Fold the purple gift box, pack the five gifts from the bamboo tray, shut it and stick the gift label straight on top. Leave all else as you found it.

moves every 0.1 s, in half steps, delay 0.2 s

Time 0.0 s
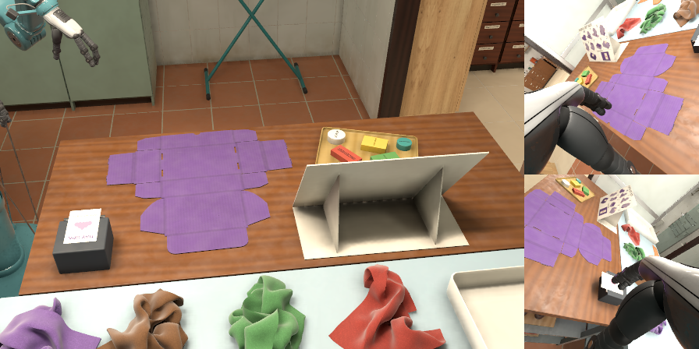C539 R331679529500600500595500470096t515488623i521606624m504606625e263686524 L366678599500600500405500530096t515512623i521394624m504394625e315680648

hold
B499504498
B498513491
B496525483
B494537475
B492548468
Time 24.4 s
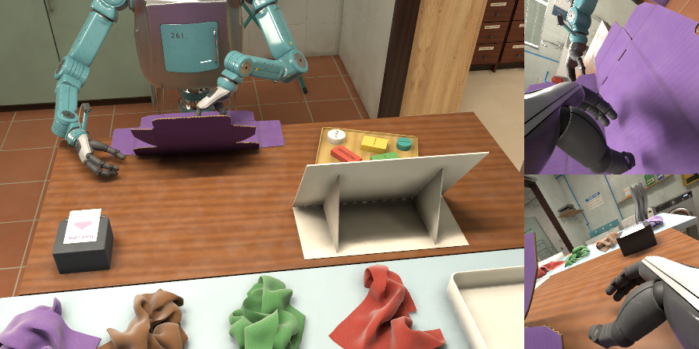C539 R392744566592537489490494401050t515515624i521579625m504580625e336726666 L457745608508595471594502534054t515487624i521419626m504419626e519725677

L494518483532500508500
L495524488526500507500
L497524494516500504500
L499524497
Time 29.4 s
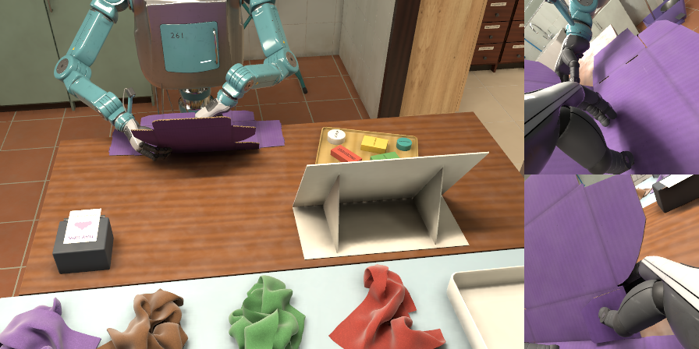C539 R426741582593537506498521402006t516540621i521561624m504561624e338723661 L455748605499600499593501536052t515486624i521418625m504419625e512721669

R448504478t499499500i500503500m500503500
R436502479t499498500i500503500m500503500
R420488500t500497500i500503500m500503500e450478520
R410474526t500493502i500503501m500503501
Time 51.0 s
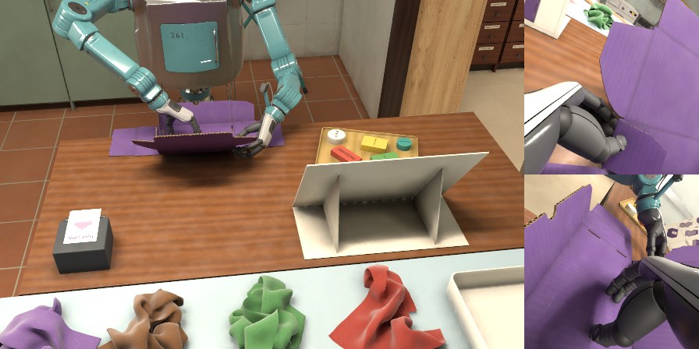C539 R435748604500600500599500484047t515515624i521578625m504576625e357667637 L481742584408538487474470592012t516464623i521438624m504436624e519732685

L579468552t500516502i500487501m500488501
L574468566496502498500t500517502i500486501m500488501
L551480581488504498500t500513501
L525496596480506496500i500495500m500496500
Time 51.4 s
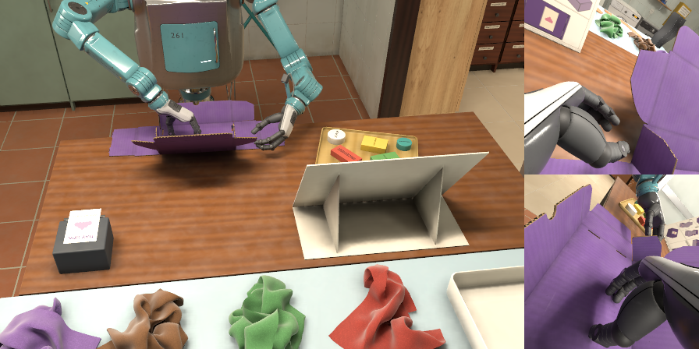C539 R435748604500600500599500484047t515515624i521578625m504576625e357667637 L497736594409538486474471592038t515478624i521426625m504425625e529732693

L507508604475506495500
L499510606472508494500
L498512608472508494500
L498512608472508494500
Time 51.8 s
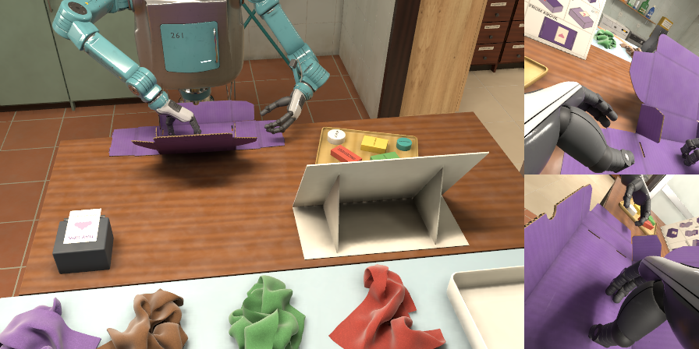C539 R435748604500600500599500484047t515515624i521578625m504576625e357667637 L500736615410539483476488596049t515485625i521421625m504421625e533737716

L497516605475506495500
L495522605480504498500
L492532603490500501500
L490538597498498504500
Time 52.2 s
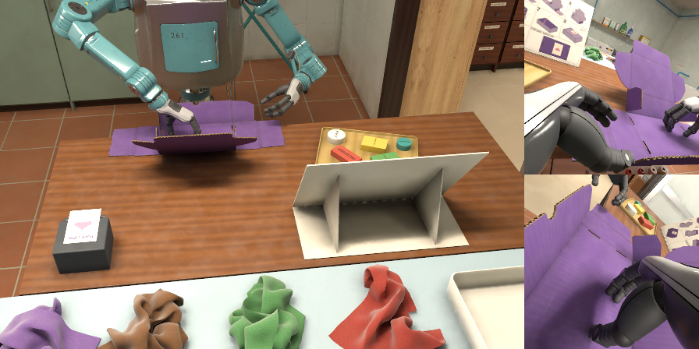C539 R435748604500600500599500484047t515515624i521578625m504576625e357667637 L500738638411540479480507598049t515485625i521421625m504421625e529740741

L491530566503498504500
L496514528
hold
hold
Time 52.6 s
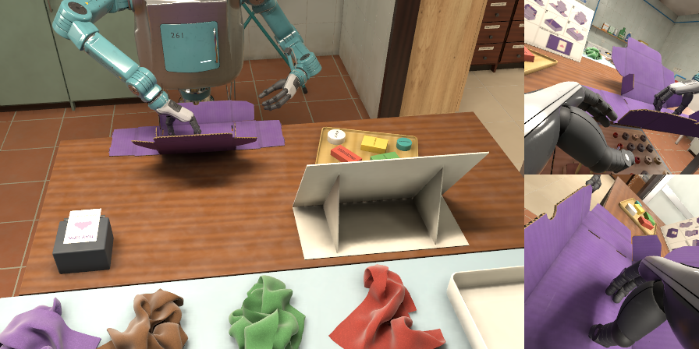C539 R435748604500600500599500484047t515515624i521578625m504576625e357667637 L498743652410538477478507597049t515485625i521421625m504421625e522738756

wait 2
L500504496
hold
L500504496
hold
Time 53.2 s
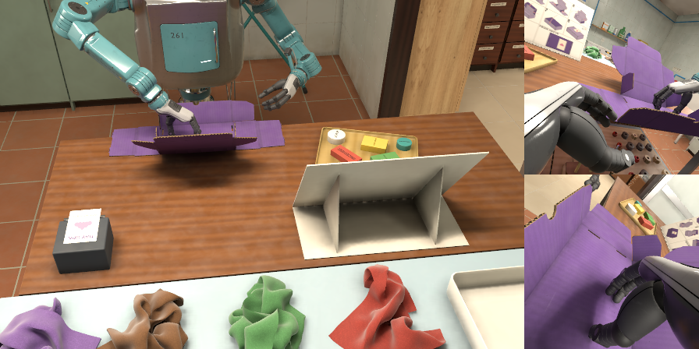C539 R435748604500600500599500484047t515515624i521578625m504576625e357667637 L498744652410538478478507597049t515485625i521421625m504421625e522738756

hold
L460500489t500501500
L422496480t500505500i500496500m500496500
L420490467
L442484457t500503500e483524456
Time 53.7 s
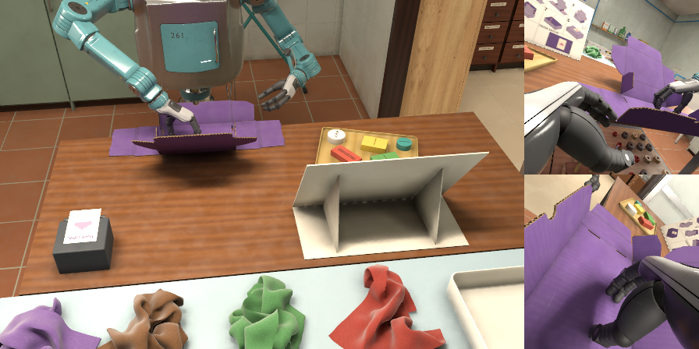C539 R435748604500600500599500484047t515515624i521578625m504576625e357667637 L493744651410538478479507597050t515486625i521421625m504421625e520740755

L462480445
L469478440
L462482445
L449488456t500497500i501502500m500503500
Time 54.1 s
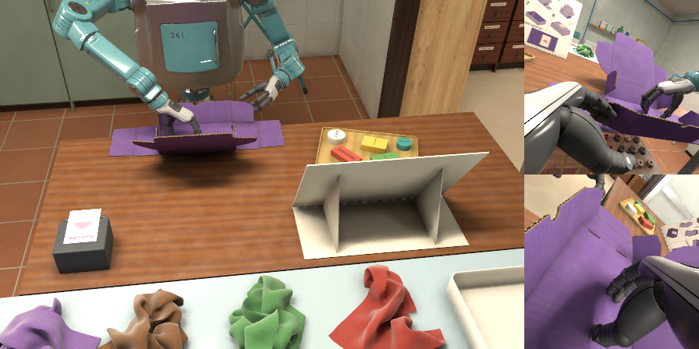C539 R435748604500600500599500484047t515515624i521578625m504576625e357666637 L481740642410538478478507597057t515489625i521418625m504417625e518744744

L449494472t500496500i501502500m500501500
L459500484t500490499i500506499m500503499
L472504494t501480497i500512499m500506499
L480504496t501479496i500514498m500508499
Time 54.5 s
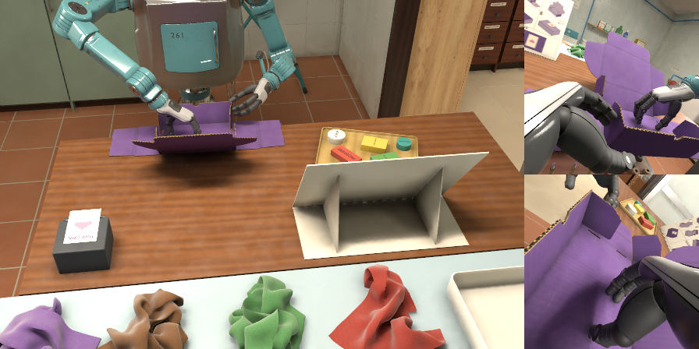C539 R435748604500600500599500484047t515515624i521578625m504576625e357666637 L472738634410538477478507597052t515487625i521420625m504418625e513748736

L486504497t501491499i500506500m500504500
L489504496t500496500i500505500m500506500
L490504497t500497500i500506500m500505500
L490504497t501494499i500507499m500506499
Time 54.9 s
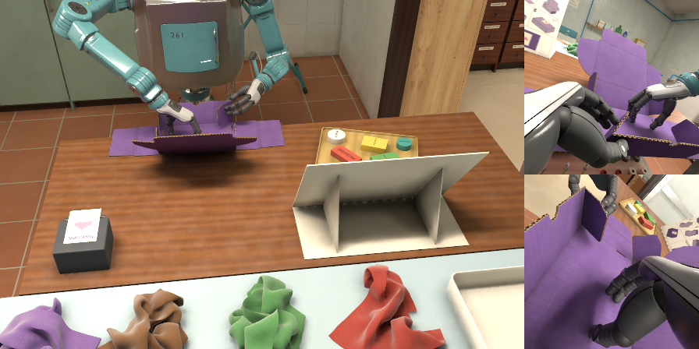C539 R435748604500600500599500484047t515515624i521578625m504576625e357667637 L468738634410538477478507597027t516470622i521431624m504425624e511748736

L490504497t501492498i500506498m500506499
L491504495t501490498i500506499m500505500
L493504496t501491498i500506499m500504500
L492504498t501492498i500507499m500504500
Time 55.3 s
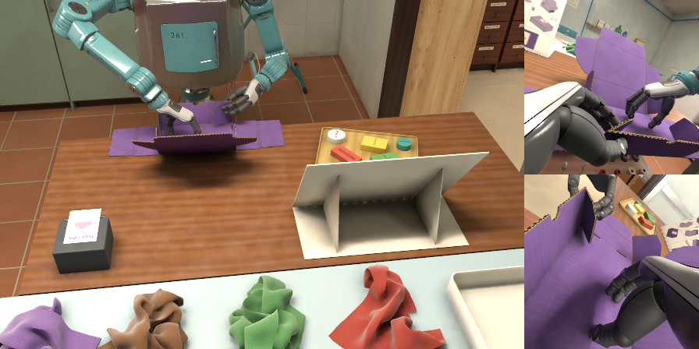C539 R435748604500600500599500484047t515515624i521578625m504576625e357667637 L466739634410538478478507597016t516466622i521437624m504433624e510749736

L490504497t501493498i500507498m500504499
L490504497t500495499
L490506497t501493498i499506498m500503499
L489506496t501491497i499507498m500503499
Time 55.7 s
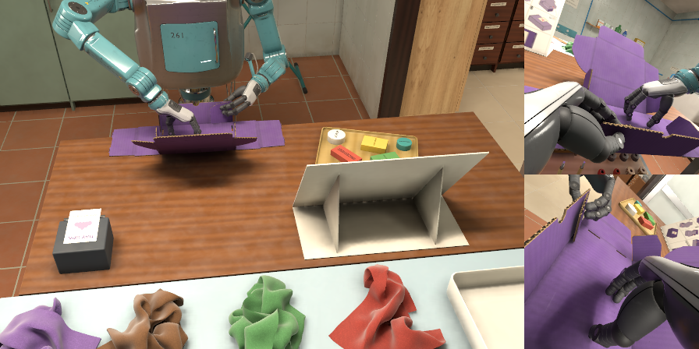C539 R435748604500600500599500484047t515515624i521578625m504576625e357667637 L465739634410538477478507597006t516460621i521442623m504437624e509749736

Lt502488496i499509498m500505499
Lt502487495i500509497
Li500509497
L492506498t501491497i500507498m500503499
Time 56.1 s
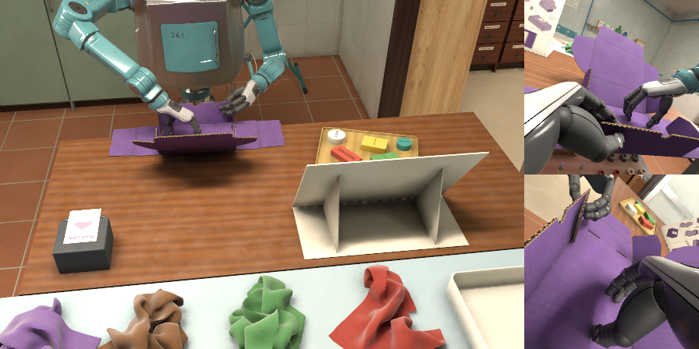C539 R435748604500600500599500484047t515515624i521578625m504576625e357667637 L465739634410538477478507597003t515459621i521443623m504439623e508749736

L502506501t500497499i500502500m500501500
L511504504t500501500i499500500m500499500
L524504506i499499500
L535504510t500498499i500501499m500501499
L549496515501500503500t500499500i500500499m500500499e530488521
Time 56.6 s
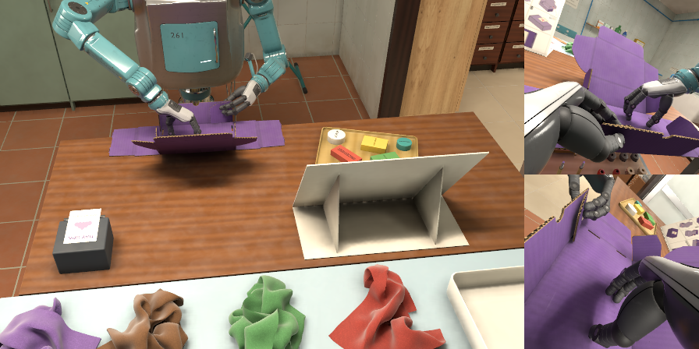C539 R435748604500600500599500484047t515515624i521578625m504576625e357667637 L465739634410538477478507597006t515461622i521442624m504439624e509749737

L558484516501502507500t500501500i500498500m500498500e536484518
L557456500500506516500t500511501i500490501m500491501e544486490
L546432475498510524500t500519502i500483502m500485502e540492456
L509436441494506524500t500524502i501479501m500483501
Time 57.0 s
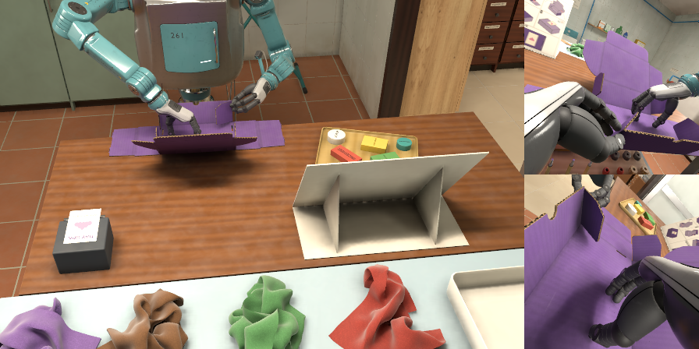C539 R435748604500600500599500484047t515515624i521578625m504576625e357667637 L476737638409535478479506598008t515462622i520441623m504437623e518745739

L470456417491498520500t500523502i501480501m500481501
L448470408490494515500m500488500
L448476412490492510500t500509500i500493500
L466486442492494507500m500498500
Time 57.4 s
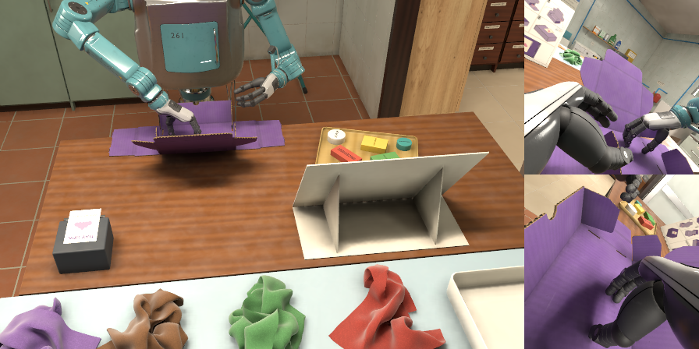C539 R435748604500600500599500484047t515515624i521578625m504576625e357667637 L476724625404519479481507598058t515489625i521416625m504416625e516747723

hold
L496504495
L499504497
hold
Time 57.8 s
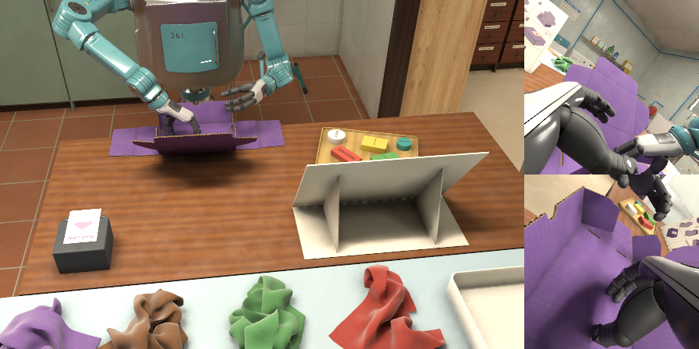C539 R435748604500600500599500484047t515515624i521578625m504576625e357667637 L470721616404514476478511597067t515494624i521412625m504412625e512748717

hold
Re484536500
Re475562500
R495526504e474570502
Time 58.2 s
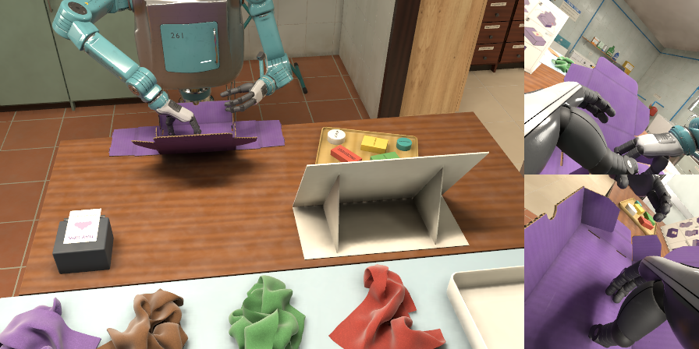C539 R435748604500600500599500484047t515515624i521578625m504576625e357667637 L470721616404514476477511597067t515494624i521412625m504412625e511748717

Re477570505
Re480572507
Re483574511
R495526502e486576513
